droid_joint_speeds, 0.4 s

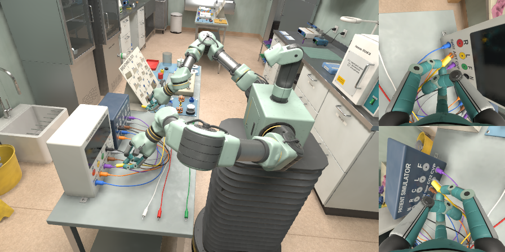R joints 123 35 -128 120 -143 79 82, 580 -208 997, 67 -14 -73, -72 14 -68, 14, tips 0 28 102, 9 0 144, -8 1 144. L joints 120 34 -122 117 -142 87 80, 582 204 998, 63 19 -75, 72 21 66, 16, tips 0 -29 103, 9 -3 146, -9 -4 145. Torso joints 308. Base. Camera 357 798 1614, 0 -82 -58, -100 -6 7

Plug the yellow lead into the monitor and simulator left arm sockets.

[-0.22, 0.01, 0.05, -0.29, 0.04, -0.45, -0.28, 1.00, 0.000, 0.000, 0.000, 0.000, 0.000, 0.000, 0.000, 0.000, 0.000, -0.18, 0.05, 0.00, -0.26, 0.07, -0.58, -0.34, 1.00, 0.000, 0.000, 0.000, 0.000, 0.000, 0.000, 0.000, 0.000, 0.000, -0.001, 0.000, 0.000, 0.000]
